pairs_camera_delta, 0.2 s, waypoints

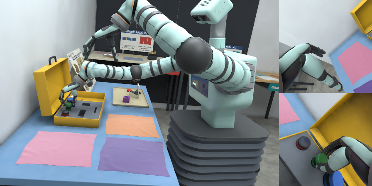R -356 52 1167, -11 95 29, -96 -3 -29, 25, tips 13 19 105, 17 57 105, 3 57 106. L -130 -120 790, -10 96 28, 98 5 19, 81, tips 13 10 103, 18 -89 104, 3 -90 105. Base. Camera 488, 11 -96 -28

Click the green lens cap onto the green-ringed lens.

R: position x=-1 y=+3 z=+1 rotation rx=+0.5 ry=+0.0 rz=+0.0 grip=-15 thumb thumb_x=+2 thumb_y=+21 thumb_z=-6 index index_x=-1 index_y=-13 index_z=-4 middle middle_x=+0 middle_y=-8 middle_z=-3 | L: position x=+0 y=+0 z=+0 rotation rx=+0.0 ry=+0.0 rz=+0.1 | base forward=+0 left=+0 turn_left=+0.0
